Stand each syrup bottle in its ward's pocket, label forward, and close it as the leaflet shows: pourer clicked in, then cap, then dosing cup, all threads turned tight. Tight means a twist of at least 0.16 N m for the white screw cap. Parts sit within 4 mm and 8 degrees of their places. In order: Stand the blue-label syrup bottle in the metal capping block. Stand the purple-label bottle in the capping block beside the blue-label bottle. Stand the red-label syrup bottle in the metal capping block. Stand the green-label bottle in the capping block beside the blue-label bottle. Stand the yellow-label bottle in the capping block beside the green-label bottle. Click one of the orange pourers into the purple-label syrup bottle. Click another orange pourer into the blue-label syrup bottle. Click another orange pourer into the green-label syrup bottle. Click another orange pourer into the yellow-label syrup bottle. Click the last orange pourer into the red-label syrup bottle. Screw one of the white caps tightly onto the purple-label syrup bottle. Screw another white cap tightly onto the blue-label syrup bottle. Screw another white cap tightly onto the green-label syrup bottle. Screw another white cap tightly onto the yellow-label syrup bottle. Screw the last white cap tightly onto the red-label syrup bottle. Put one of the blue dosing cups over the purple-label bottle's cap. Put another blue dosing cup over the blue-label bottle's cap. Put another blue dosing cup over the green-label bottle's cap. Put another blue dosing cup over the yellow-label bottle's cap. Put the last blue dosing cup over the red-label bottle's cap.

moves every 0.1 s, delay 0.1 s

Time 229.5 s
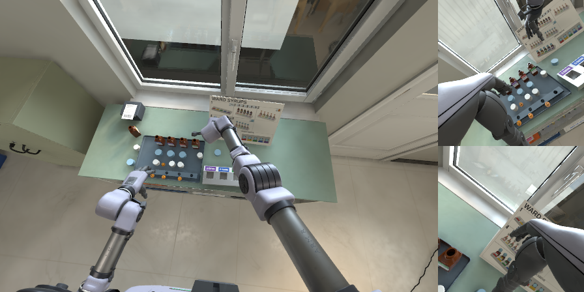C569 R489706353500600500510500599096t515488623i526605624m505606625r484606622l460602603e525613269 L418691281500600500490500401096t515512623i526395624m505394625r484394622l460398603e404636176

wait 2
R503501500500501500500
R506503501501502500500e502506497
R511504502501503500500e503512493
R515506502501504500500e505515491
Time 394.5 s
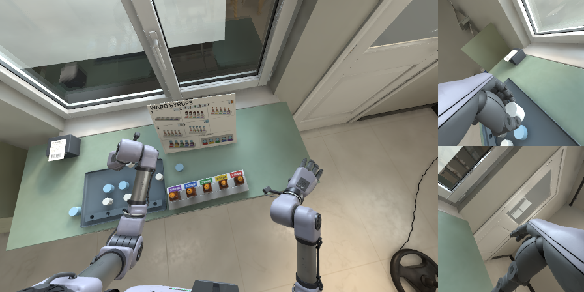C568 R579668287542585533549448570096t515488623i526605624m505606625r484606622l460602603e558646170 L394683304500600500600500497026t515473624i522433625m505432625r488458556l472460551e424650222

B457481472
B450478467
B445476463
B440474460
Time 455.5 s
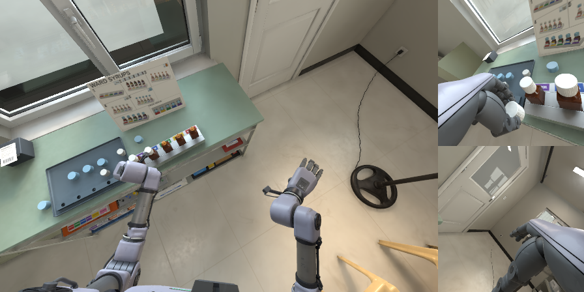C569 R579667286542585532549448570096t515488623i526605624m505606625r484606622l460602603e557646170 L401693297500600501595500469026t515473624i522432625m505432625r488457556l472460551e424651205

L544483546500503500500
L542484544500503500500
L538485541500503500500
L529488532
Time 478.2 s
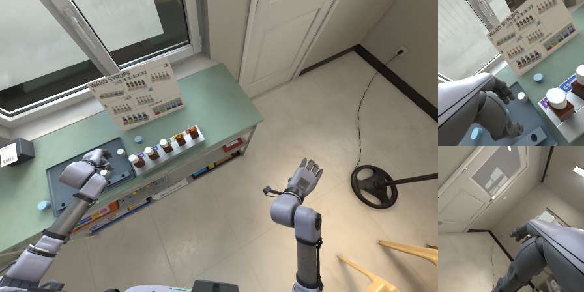C569 R579668286542585533549449570096t515488623i526605624m505606625r484606622l460602603e558646170 L368688303501600500551499414047t515484624i523422626m505422625r489460566l473462559e374622202

L455506479500454501500
L458510480499457502500
L462518481499461502500
L474524486499472501500
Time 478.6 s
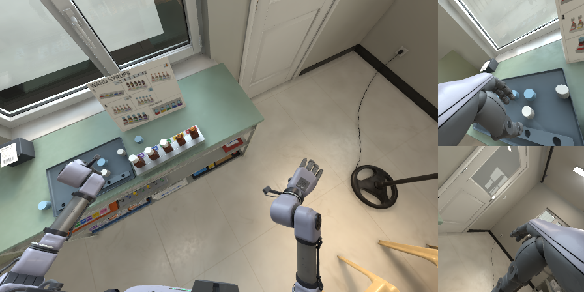C569 R579668286542585533549449570096t515488623i526605624m505606625r484606622l460602603e558646170 L350692295501600500593499462047t515484624i523422626m505422625r489460566l473462559e375623204

L488527493
L496521498
L500510499500499501500
hold
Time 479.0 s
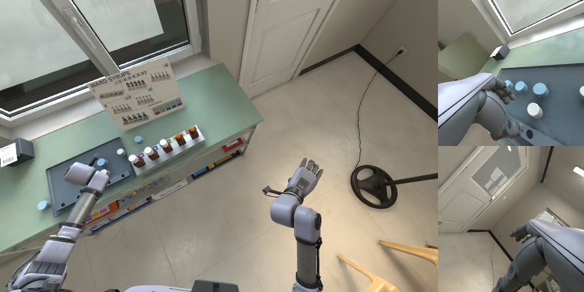C569 R579667286542585533549448570096t515488623i526605624m505606625r484606622l460602603e557646170 L345701292501600500598499479047t515484624i523422626m505422625r489460566l473462559e382630208

hold
hold
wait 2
L499507505
L498515511
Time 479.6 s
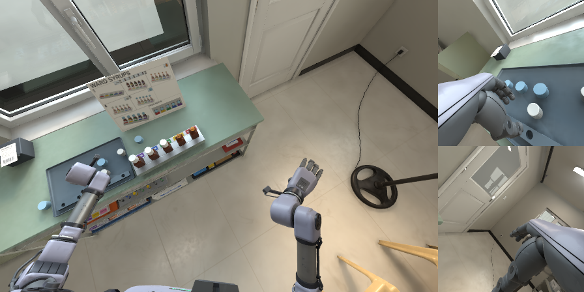C569 R579668286542585533549449570096t515488623i526605624m505606625r484606622l460602603e558646170 L345701292500600500598500480047t515484624i523422626m505422625r489460566l473462559e383631208

L498522516
L498526517
L499528513
L500528508
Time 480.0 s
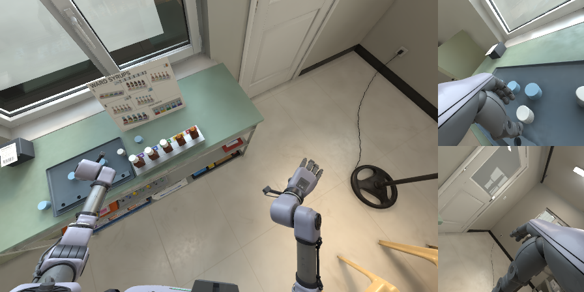C569 R579668286542585533549448570096t515488623i526605624m505606625r484606622l460602603e557646170 L344711299500600500598500480047t515484624i523422626m505422625r489460566l473462559e390637217

L500523503
L499516500
L500508500
hold
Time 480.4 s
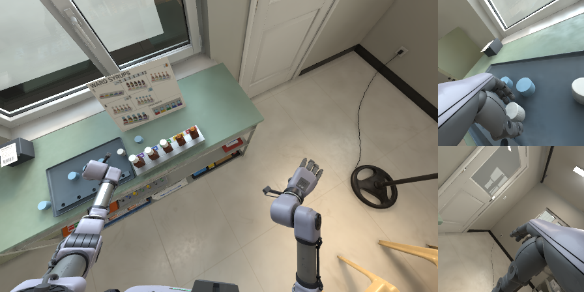C569 R579668286542585533549448570096t515488623i526605624m505606625r484606622l460602603e557646170 L344720300500600500598500480047t515484624i523422626m505422625r489460566l473462559e397640224

L500500500
hold
Lt500497500i500502500m500502500
Lt500494500i499506500m500506500
Lt500491500i499509500m500509500
Lt500489500i499510500m500510500
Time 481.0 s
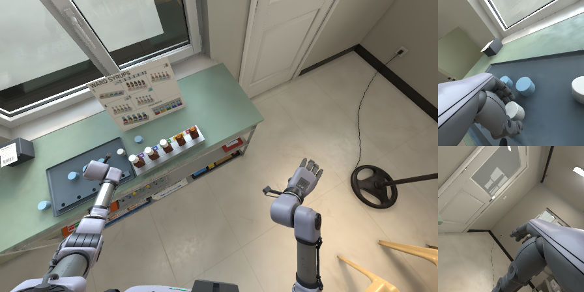C569 R579668286542585533549449570096t515488623i526605624m505606625r484606622l460602603e558646170 L344720300500600500598500480039t515480624i523426626m505426626r489460566l473462559e397641224

Lt500496500i499506500m500506500
Lt500501500i499505500
Lt501494499i500504499m500503499r500500499
Lt501486496i500505498m500505497r500500497l500500498
Lt502480495i500507498m500507497
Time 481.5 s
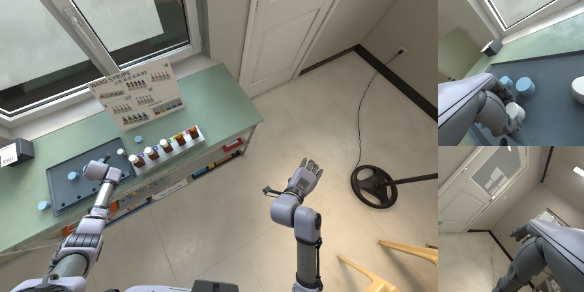C569 R579668286542585533549449570096t515488623i526605624m505606625r484606622l460602603e558646170 L344720300500600500598500480029t515477625i522433626m505433626r489460566l473462559e397641224

Lt501482495r500500497l500500497
Li499510497m500509497r500500497
Ll500500498
Lr500500497l500500498
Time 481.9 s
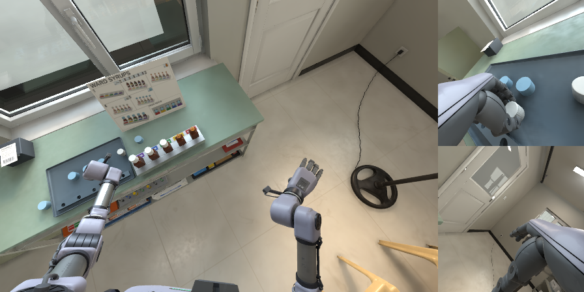C569 R579668286542585533549449570096t515488623i526605624m505606625r484606622l460602603e558646170 L344720300500600500598500480026t515474624i522432626m505432625r489460562l473462556e397641224

L500498500
L500490500i499509498r500499497l500499498
L499479500
L499464500
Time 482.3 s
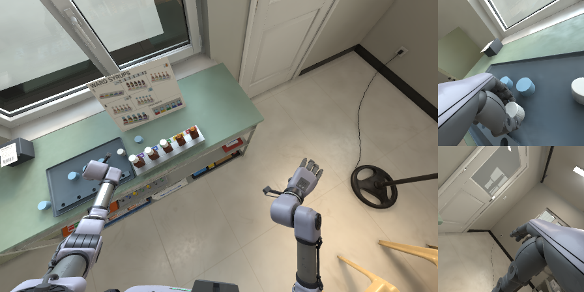C569 R579668286542585533549449570096t515488623i526605624m505606625r484606622l460602603e558646170 L344718300500600500598500480026t515474624i522433625m505433625r489460559l473462554e396640223

L500452500r500499498l500499498
L501443500
L505439501
L519443505499498499500
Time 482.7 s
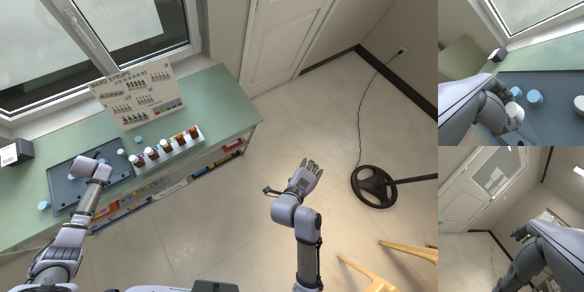C569 R579668286542585533549449570096t515488623i526605624m505606625r484606622l460602603e558646170 L344699300499600501598501480026t515474624i522433625m505433625r488458556l472460552e385634215

L534453509499495499500
L550473512499493499500
L560490514500491500500
L564501515500491500500
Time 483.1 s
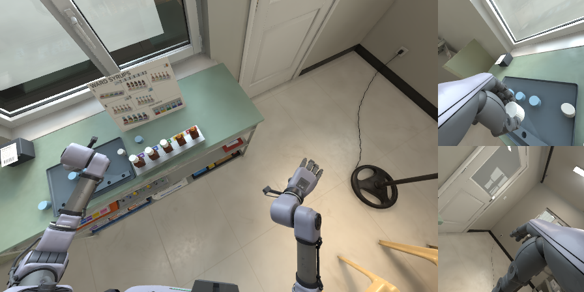C569 R579668286542585533549449570096t515488623i526605624m505606625r484606622l460602603e558646170 L357680303500600500599500486026t515474624i522433625m505433625r488458556l472460552e384632216

L566503516499491500500
L565504516499491500500
L564505516500490499500
L564505515500491499500
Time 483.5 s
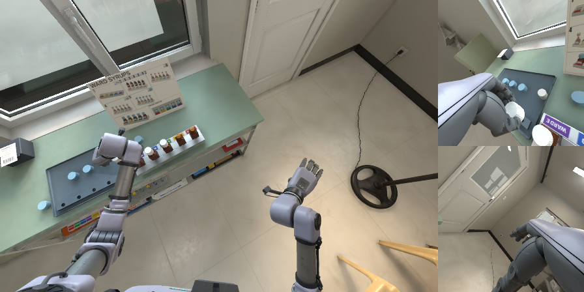C569 R579667286542585533549448570096t515488623i526605624m505606625r484606622l460602603e557646170 L384680309499600500600501499026t515474624i522433625m505433625r488458556l472460552e414647228

L560504515500492500500
L549503512500493500500
L537502509500494500500
L519502505
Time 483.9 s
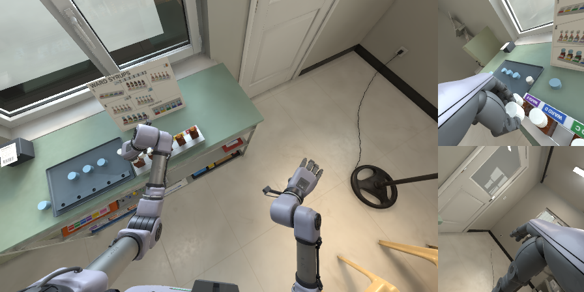C569 R579667286542585533549448570096t515488623i526605624m505606625r484606622l460602603e557646170 L409682315500600500599500512026t515474624i522433625m505433625r488458556l472460552e440649237

L507501502
hold
hold
B501499500
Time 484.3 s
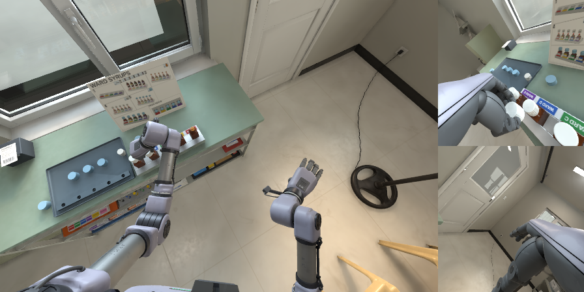C569 R579668286542585533549449570096t515488623i526605624m505606625r484606622l460602603e557646170 L414682316500600500599500514026t515474624i522433625m505433625r488458556l472460552e445648239

B505493500
L500500500 B512482500
B521469500
B528459500
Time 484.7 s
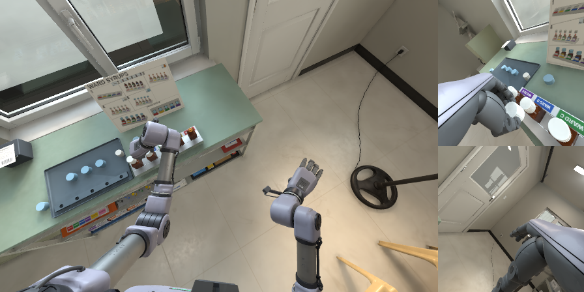C569 R579668286542585532549449570096t515488623i526605624m505606625r484606622l460602603e556646169 L413682316500600500599500514026t515474624i522433625m505433625r488458556l472460552e443648238

B532453500
B533452500
B530456501
B524465501
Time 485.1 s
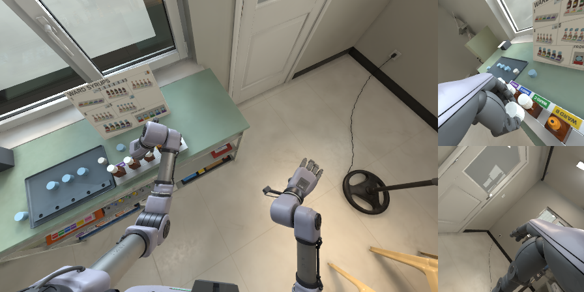C569 R579667286542585533549448570096t515488623i526605624m505606625r484606622l460602603e555646169 L414683316500600500599500514026t515474624i522433625m505433625r488458556l472460552e442648237

B516477500
Lt503483496r500499500l500499499 B507490500
hold
hold
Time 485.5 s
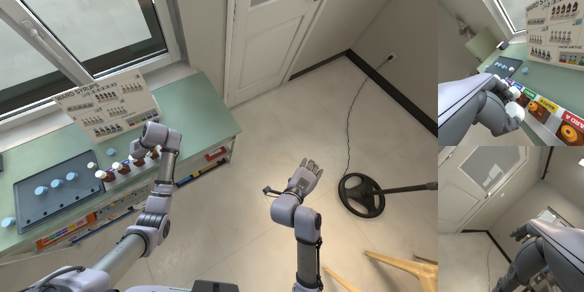C569 R580667286542585533549448570096t515488623i526605624m505606625r484606622l460602603e558646170 L414683316500600500599500514026t515474624i522433625m505433625r488458556l472460551e444648239

hold
hold
hold
hold
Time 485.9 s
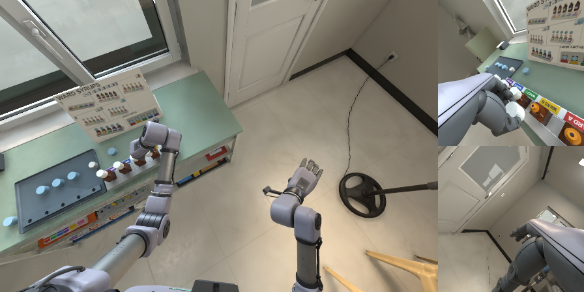C569 R579668286542585533549449570096t515488623i526605624m505606625r484606622l460602603e558646170 L414683316500600500599500514026t516474624i522433625m505433625r488457556l472459551e444648239

Lt500483495
hold
hold
hold
hold
